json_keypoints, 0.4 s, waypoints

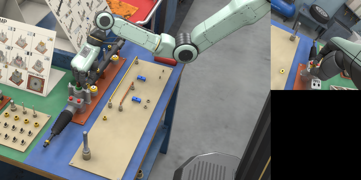R 698 262 1081, 0 0 -100, 38 92 0, 1, tips 19 41 148, 22 70 150, 8 52 81, -14 49 72. Camera 276 1249 2034, 16 -72 -68, -96 -26 5
{"arm": {"points": [697.3, 261.8, 1201.2, 693.6, 252.3, 1081.2, 701.6, 271.6, 1081.3], "thumb": [19.5, 41.3, 148.0], "index": [21.9, 70.2, 150.0], "middle": [8.3, 52.4, 81.1], "ring": [-13.5, 48.6, 72.3]}}

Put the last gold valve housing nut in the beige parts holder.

{"arm": {"points": [691.5, 266.7, 1205.9, 687.7, 257.6, 1085.8, 695.7, 275.9, 1085.9], "thumb": [20.6, 51.5, 144.6], "index": [23.4, 59.5, 146.7], "middle": [8.4, 52.5, 76.3], "ring": [-13.5, 49.8, 68.6]}}
